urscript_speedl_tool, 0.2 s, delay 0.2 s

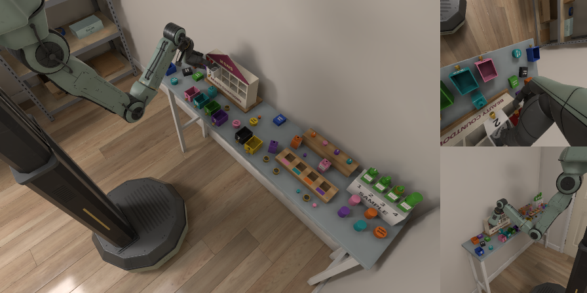R -85 854 1029, 78 62 9, -53 59 61, 39, tips 20 16 149, 20 96 150, 8 52 89, -13 48 80. Base. Camera 1008, -2 83 55, 100 2 0

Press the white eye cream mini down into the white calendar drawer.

speedl(in_tool([0.002, 0.021, 0.055, 0.00, 0.00, 0.00]), a=5)
rq_move(169)
set_thumb([0.000, 0.000, 0.000])
set_index([0.000, 0.000, 0.000])
set_middle([0.000, 0.000, 0.000])
set_ring([0.000, 0.000, 0.000])
set_base([0.000, 0.000, 0.00])
